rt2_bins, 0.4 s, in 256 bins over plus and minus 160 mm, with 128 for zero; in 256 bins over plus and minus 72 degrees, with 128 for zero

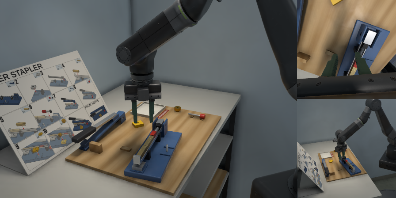R 466 322 947, -2 0 -100, -24 -97 0, 39. Base. Camera -324 558 1349, 88 -28 -38, -31 -95 -1

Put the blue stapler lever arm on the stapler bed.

0 147 137 127 129 131 186 164 128 128 128
